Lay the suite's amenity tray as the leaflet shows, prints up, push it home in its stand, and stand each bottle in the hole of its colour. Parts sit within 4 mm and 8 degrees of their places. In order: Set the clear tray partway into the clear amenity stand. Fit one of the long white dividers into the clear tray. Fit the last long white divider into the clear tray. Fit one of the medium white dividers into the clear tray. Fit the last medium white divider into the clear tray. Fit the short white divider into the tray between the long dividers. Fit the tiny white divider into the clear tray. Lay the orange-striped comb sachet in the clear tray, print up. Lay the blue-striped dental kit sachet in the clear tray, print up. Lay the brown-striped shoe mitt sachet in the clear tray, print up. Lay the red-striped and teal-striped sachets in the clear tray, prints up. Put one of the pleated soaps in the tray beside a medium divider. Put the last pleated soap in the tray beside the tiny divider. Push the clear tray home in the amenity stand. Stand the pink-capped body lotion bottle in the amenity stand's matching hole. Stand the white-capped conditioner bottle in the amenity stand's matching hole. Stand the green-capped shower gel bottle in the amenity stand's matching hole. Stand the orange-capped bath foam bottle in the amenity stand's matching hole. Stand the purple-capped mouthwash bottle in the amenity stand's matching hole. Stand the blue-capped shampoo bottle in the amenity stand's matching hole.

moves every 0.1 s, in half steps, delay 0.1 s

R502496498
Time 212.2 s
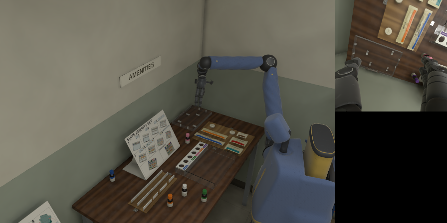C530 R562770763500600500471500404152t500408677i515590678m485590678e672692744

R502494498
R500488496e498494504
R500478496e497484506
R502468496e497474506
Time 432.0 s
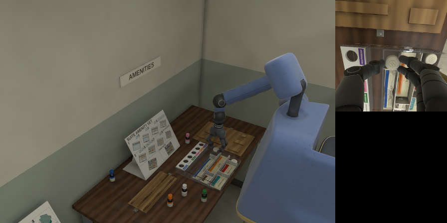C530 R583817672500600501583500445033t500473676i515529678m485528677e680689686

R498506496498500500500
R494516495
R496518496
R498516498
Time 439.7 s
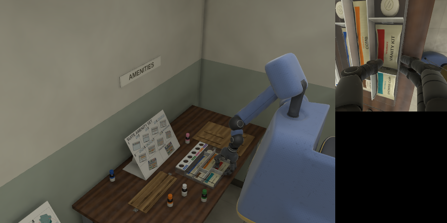C530 R589826630479597514580526446042t500467677i515532678m485532678e683698685

Ri500498500m500498500
R505496494i500502500m500501500
Rm500502500
Rm500502500
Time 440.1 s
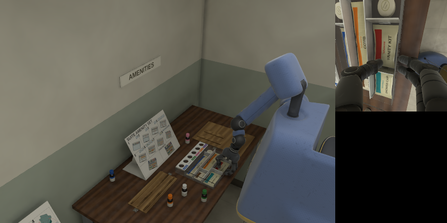C530 R591826629478597515580526447040t500467677i515530678m485530678e685698684

hold
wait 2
R498482496495498492500t500497500i500503500m500504500
R496464496487498483500t500496500i500505500m500505500
R494448499482500474500i500504500
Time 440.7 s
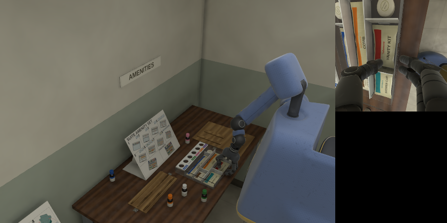C530 R591824629480597513581524447043t500467677i515532678m485532678e683698685

R491442507481500468500
R473448538486500475500e449466514
R452462570493500483500
R440476587497500490500
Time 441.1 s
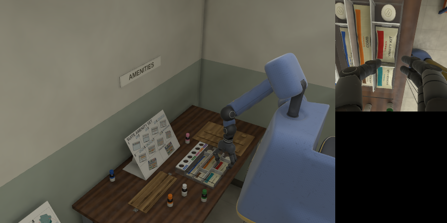C530 R587813634498600500584502445050t500463677i515536678m485536678e672691688

R436482591
R434484591500500498500
R436482591500500498500e469488505
R436484591500500498500e461484507
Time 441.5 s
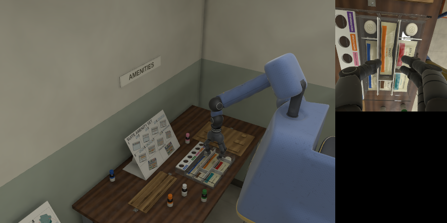C530 R575810651502600498584498445050t500463677i515536678m485536678e667689689

R436484589500500498500
R436484591
R436482591
R438484591502500498500e439482505
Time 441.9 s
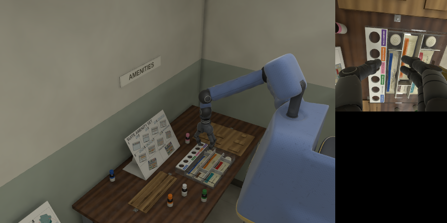C530 R559807674504600497583495445050t500463677i515536678m485536678e655687690

R438484589e431472504
R434484589502498498500
R436486589e422466499
R443492583500500500500e424470497
